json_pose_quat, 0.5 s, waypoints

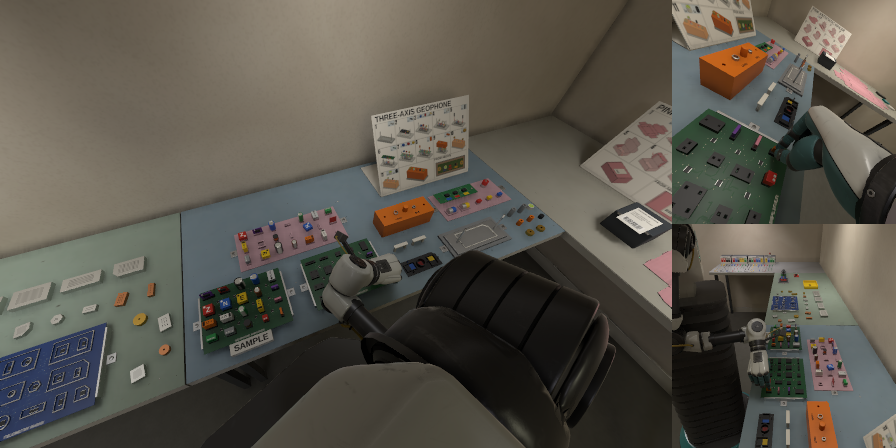R 233 -395 46, 13 -20 -97, -33 -93 15, 0, tips 15 39 125, 17 49 125, 7 44 71, -10 41 62, -21 40 56. Base. Head -41 52. Camera 45 -51 737, 47 -41 -78, -66 -75 0
{"arm": {"position": [0.233, -0.395, 0.046], "rotation": [0.088, 0.980, -0.162, 0.079], "gripper": 0.000, "thumb": [0.015, 0.039, 0.125], "index": [0.017, 0.049, 0.125], "middle": [0.007, 0.044, 0.071], "ring": [-0.010, 0.041, 0.062], "little": [-0.021, 0.040, 0.056]}, "base": [0.000, 0.000, 0.000], "head": [-0.720, 0.900]}

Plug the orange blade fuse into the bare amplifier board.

{"arm": {"position": [0.233, -0.394, 0.032], "rotation": [0.084, 0.980, -0.162, 0.074], "thumb": [0.016, 0.049, 0.121], "index": [0.019, 0.040, 0.122]}}
